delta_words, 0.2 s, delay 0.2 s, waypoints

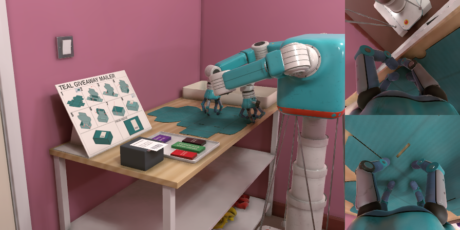R 207 521 1913, 0 100 0, -52 0 -86, 64, tips 0 -42 123, 34 0 122, 0 35 122, -34 0 122. L 393 527 1754, 21 98 -5, -50 7 -86, 0, tips 0 -6 119, 20 0 91, 0 -19 91, -20 0 91. Base. Camera 535, 0 27 96, 100 0 0

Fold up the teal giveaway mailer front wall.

R left 2 down 2 tipnear 1 open 14t500501500i514500501m500514501r487500502 L left 2 down 2 away 2 tipaway 0 open 9t500510506i500500501m500500500r500500501 B499500500
